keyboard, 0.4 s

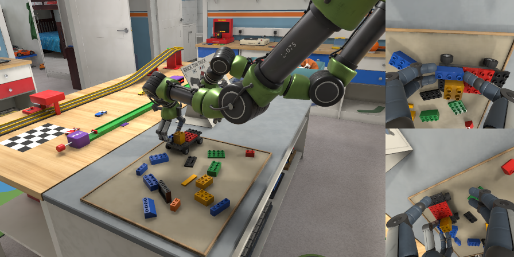R 54 415 1029, 0 100 0, 64 0 -77, 72, tips 0 -45 145, 12 44 147, -12 44 147. L -90 480 971, -1 100 0, 55 1 83, 43, tips 0 30 130, 12 -30 131, -12 -30 130. Base. Camera 533, -1 41 91, 100 3 0

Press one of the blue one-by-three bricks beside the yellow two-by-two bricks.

L> f4 x15
